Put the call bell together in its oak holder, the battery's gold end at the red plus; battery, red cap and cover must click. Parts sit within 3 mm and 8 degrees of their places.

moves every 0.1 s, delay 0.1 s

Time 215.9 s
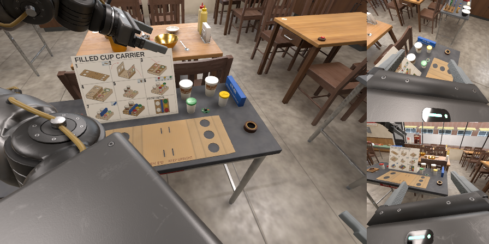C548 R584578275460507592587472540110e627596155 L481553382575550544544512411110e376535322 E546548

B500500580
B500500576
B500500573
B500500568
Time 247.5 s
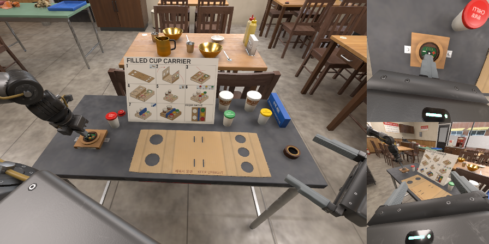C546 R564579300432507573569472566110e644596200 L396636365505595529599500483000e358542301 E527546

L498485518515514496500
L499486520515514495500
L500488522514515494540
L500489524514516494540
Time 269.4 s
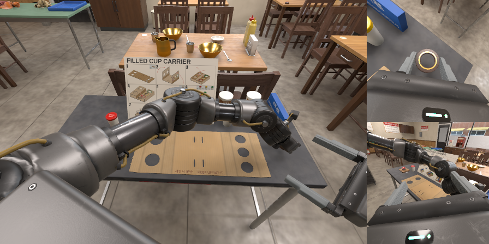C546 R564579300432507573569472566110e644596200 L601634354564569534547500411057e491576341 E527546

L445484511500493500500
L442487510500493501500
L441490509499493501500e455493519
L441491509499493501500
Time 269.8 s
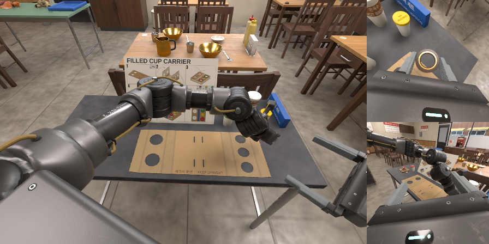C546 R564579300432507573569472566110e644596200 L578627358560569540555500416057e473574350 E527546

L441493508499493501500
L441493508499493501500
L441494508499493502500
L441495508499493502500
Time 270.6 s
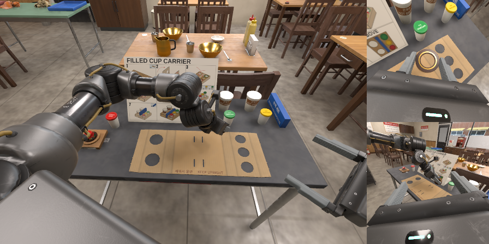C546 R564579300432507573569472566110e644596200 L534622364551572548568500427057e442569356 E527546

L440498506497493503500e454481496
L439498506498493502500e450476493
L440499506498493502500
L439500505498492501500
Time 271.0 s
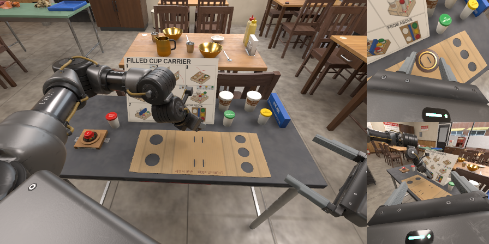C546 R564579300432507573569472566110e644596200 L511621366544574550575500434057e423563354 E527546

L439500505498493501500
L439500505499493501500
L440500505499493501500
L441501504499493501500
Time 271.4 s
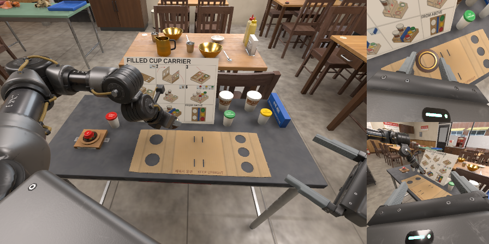C546 R564579300432507573569472566110e645596200 L484621369537576553582500443057e395560343 E527546

L441501504500493500500
L441501504501493500500
L441502503501493499500
L440503503502493499500
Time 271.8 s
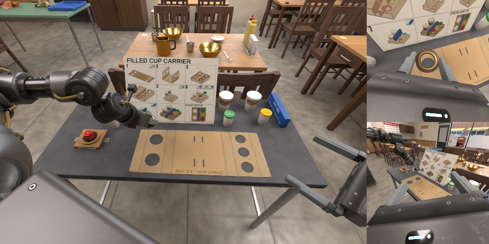C546 R564579300432507573569472566110e644596200 L463621370532576556587500450057e379559331 E527546

L439503503503493499500
L440504502503494499500
L441505502503493498500
L440506501503493498500
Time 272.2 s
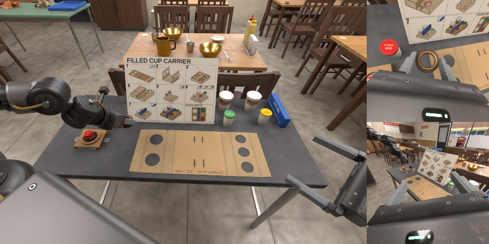C546 R564579300432507573569472566110e645596200 L436623371527574562591500459057e359551304 E527546

L440508500503493499500e482484456
L441511498503494499500e486488460
L447515496502495499500
L451519494502495499500
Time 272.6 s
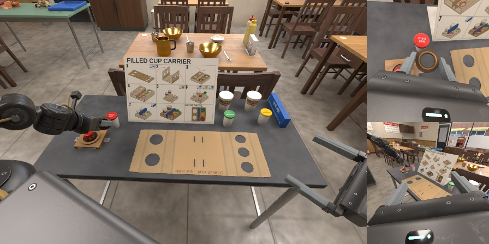C546 R564579300432507573569472566110e644596200 L415626371523571566594500467057e354547291 E527546

L463521494
L474520494502498500500
L486515496
L494509498
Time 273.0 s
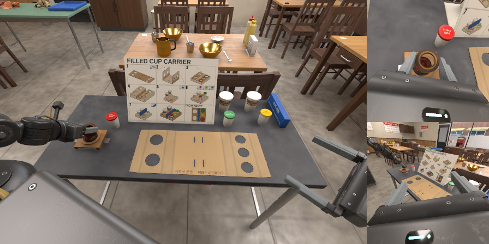C546 R564579300432507573569472566110e644596200 L400634369521570569596500471057e353545285 E527546

hold
hold
hold
hold
L501500500
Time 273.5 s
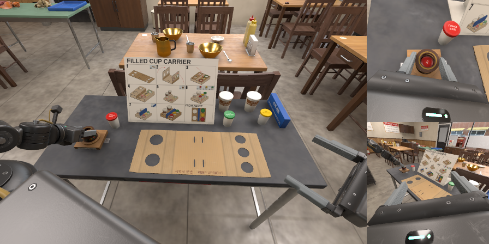C546 R564579300433507573569472566110e644596200 L398637368520569569596500472057e353545285 E527546

hold
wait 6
L500500499
L500501499
L499504499
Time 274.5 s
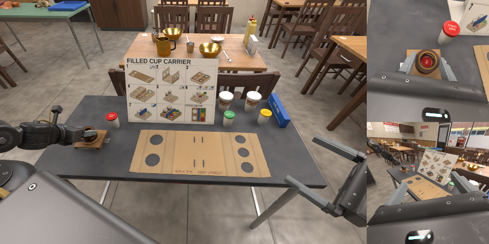C546 R564579300433507573569472566110e644596200 L398637368520569569596500472057e353546285 E527546

L499506499
L499508499
L499509499
L500508499
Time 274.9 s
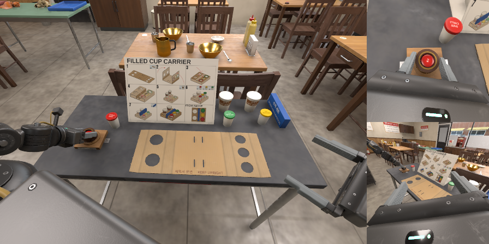C546 R564579300433507573569472566110e644596200 L398640368520569569596500472057e353546287 E527546

L500507499
L500507500
L501507500
hold
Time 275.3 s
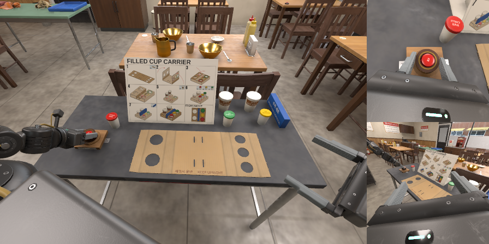C546 R564579300433507573569472566110e644597201 L398640369521568570596500472057e353547288 E527546

hold
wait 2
L500505500
L500502500
L500500500
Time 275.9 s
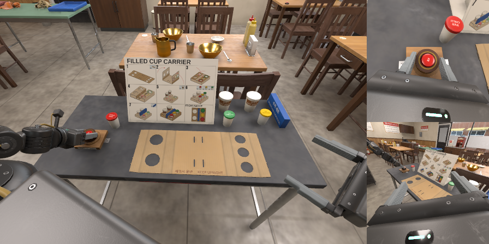C546 R564579300433507573569472566110e644597201 L398640368521568570596500472057e353547288 E527546

L500496500
L500492500
L500490500
L500492499
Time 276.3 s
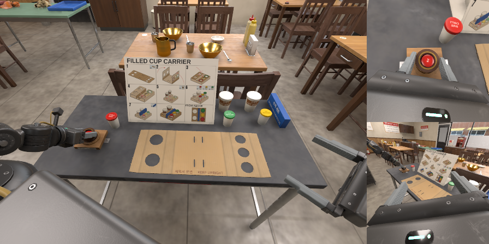C546 R564579300433507573569472566110e644596200 L398639368520569569596500472057e353546286 E527546

R500500500 L500494500
hold
L500498501
L500499500
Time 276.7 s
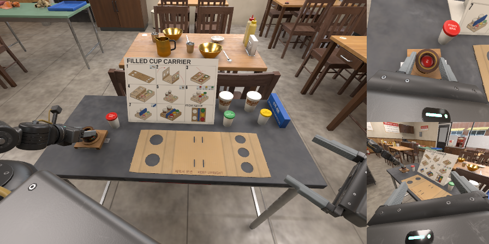C546 R564579300433507573569472566110e644596200 L398637368520569569596500472057e353545285 E527546

hold
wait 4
L501500501
hold
hold
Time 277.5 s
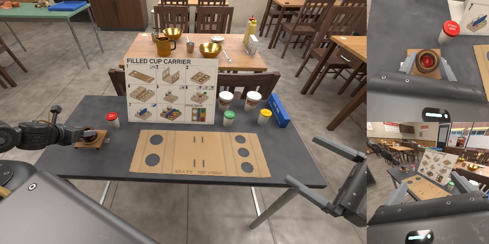C546 R564579300433507573569472566110e644596200 L398636368520569569596500472057e353545285 E527546

hold
L501501500
L501502500
L501504500
L500506500
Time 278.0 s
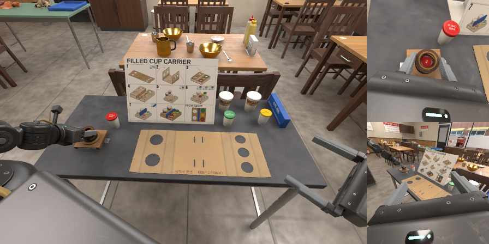C546 R564579300433507573569472566110e644597200 L398637368520569569596500472057e353545286 E527546

L500509500
L500510500
L500509500
L500507500e500504502
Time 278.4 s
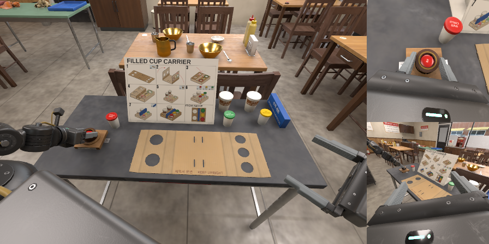C546 R564579300433507573569472566110e644597200 L398640368520569569596500472057e353546288 E527546

L500506499e500504501
R500500500 L500504501e500503501
L500503500
hold
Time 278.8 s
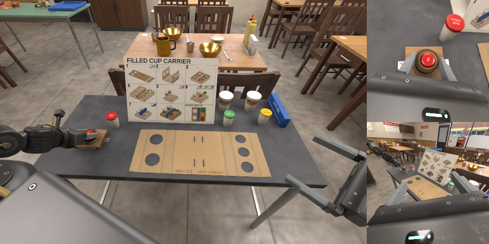C546 R564579300433507573569472566110e644596201 L398641369520569570596500472057e353547289 E527546

hold
L500504500
L500505500
L500507500
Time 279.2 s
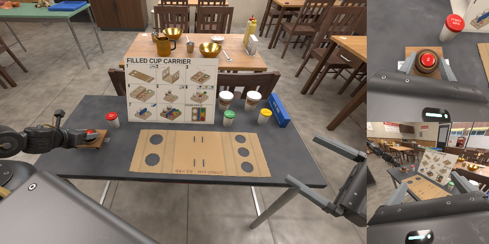C546 R564579300433507573569472566110e644596201 L398641369520568570596500472057e353547289 E527546

L500509500
L500511500
L500513501
L500513501
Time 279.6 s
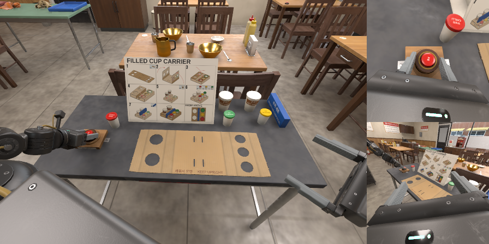C546 R564579300433507573569472566110e644596201 L398642369520567571596500472057e353548290 E527546

L500514501
hold
hold
L502508500
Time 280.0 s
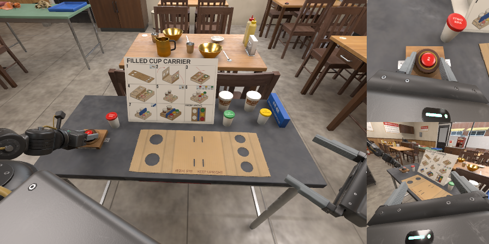C546 R564579300433507573570472566110e644596201 L398642369519567571596501473057e353548291 E527546

L502505500
L502502500
L502500500
L501500500
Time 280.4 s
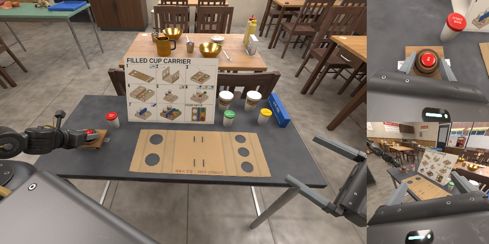C546 R564579300433507573569472566110e645596201 L398642368520569570596501472057e354548289 E527546

L500500499
hold
L500500500
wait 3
L500500500500500500512
hold
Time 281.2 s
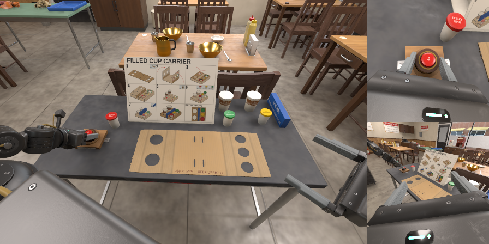C546 R564579300433507573569472566110e645596200 L398642368520569569596500472057e353547289 E527546

hold
hold
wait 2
L500499500
L500496500
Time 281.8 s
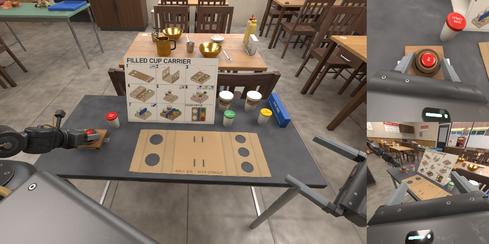C546 R564579300433507573569472566110e645596200 L398642368520569569596500472069e353547289 E527546

L501493500
L501490500
L500489500
L500491500
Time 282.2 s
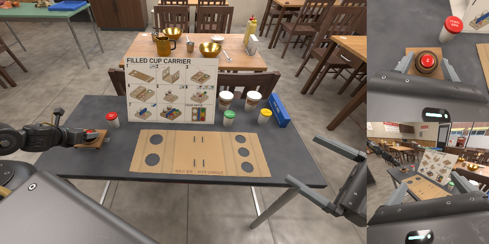C546 R564579300433507573569472566110e645596200 L398638368520569569596500472069e353546287 E527546

L500494500
hold
hold
hold
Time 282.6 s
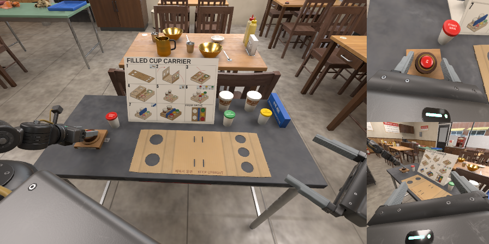C546 R564579299433507573569472566110e645596200 L398637368520569569596500472069e353545286 E527546

L500500500500500500470
hold
hold
hold
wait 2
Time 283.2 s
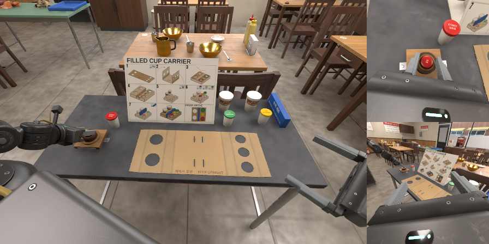C546 R564579300433507573569472566110e645596200 L398637368520569569596500472039e353545286 E527546

hold
L500501500
L500503500
L499506499
L499508499
L500510499
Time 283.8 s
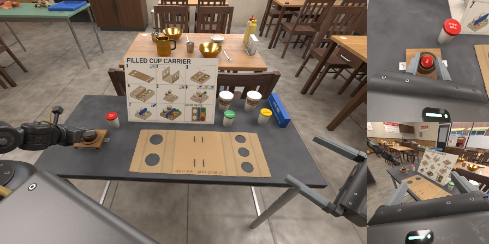C546 R564579300433507573569472566110e644596200 L398638368520569570596500472039e353546287 E527546

L500513499
L499516499
R498500503 L498518500
R498500503 L499519500
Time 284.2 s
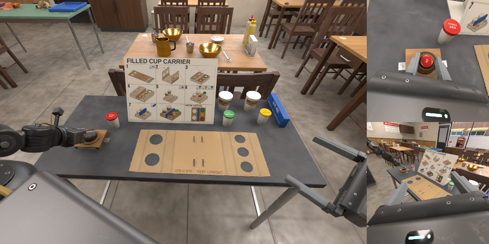C546 R564579300433507573570472566110e644596201 L398638369521567571596500472039e352546289 E527546

L499520500
hold
hold
L497515500
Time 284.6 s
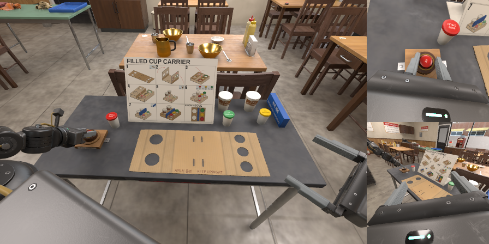C546 R564579300432506573570472566110e644596202 L398638370521566572596500472039e352547290 E527546

L497510500
L498505500e498500495
L499500500
L499497500
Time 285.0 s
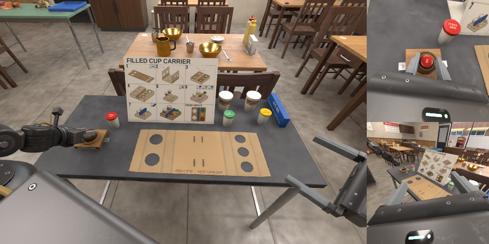C546 R564579300433507573569472566110e644596201 L398638369521568571596500472039e353546287 E527546

L499492499
R500500500 L499483497
L497475494499500500540
L494469487500500500540
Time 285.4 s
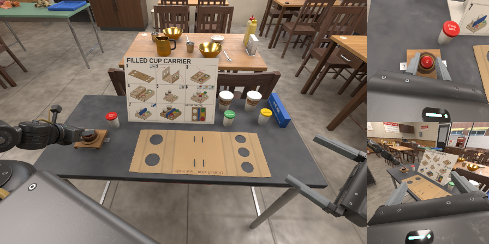C546 R564579299433507573569472566110e645596200 L398635368520569569596500472039e352545283 E527546

L490468480500500500540
L485473471500500500540
L482479466500500500533e500481455
L482485465e502485456
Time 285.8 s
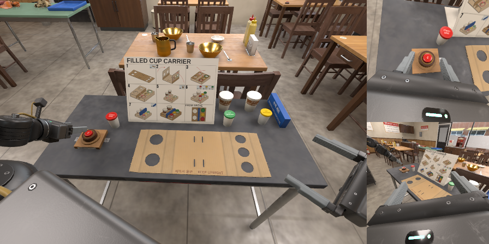C546 R564579299433507573569472566110e645596200 L394623360520569569596500472071e351537270 E527546

L485488468e503485459
L489492477e504489473
L493495486e503493483
L496498494e501496491
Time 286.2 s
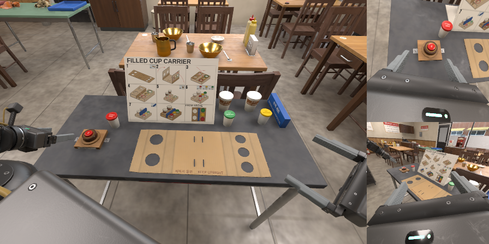C546 R564579300432507573569472566110e644596201 L388617348520569569596500472090e353530254 E527546

Le501499498
hold
L500500500
hold
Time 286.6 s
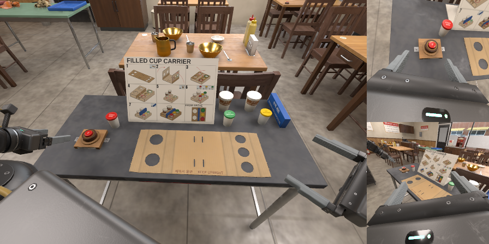C546 R564579300433507573569472566110e645596200 L387617346520569569596500472090e353530253 E527546

L500500499
hold
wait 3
L501500501
hold
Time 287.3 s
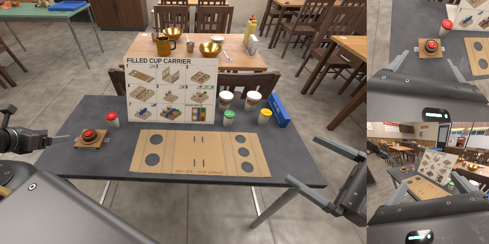C546 R564579300433507573569472566110e645596201 L387617346520569569596500472090e353530253 E527546

hold
hold
hold
hold
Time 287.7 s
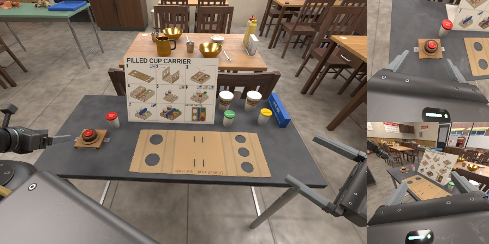C546 R564579299433507573569472566110e645596200 L387617346520569569596500472090e353530253 E527546

hold
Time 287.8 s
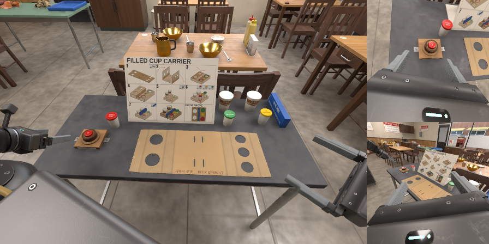C546 R564579300433507573569472566110e645596201 L387617346520569569596500472090e353530253 E527546

hold
hold
hold
hold
L499500499
done
